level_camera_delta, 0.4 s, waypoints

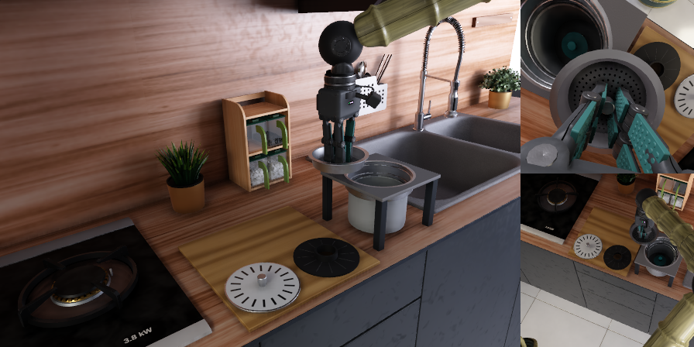R 152 313 824, 0 100 1, -71 0 -71, 14. Camera 507, -2 39 92, 100 6 0

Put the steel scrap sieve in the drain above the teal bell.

R601524527500500499487
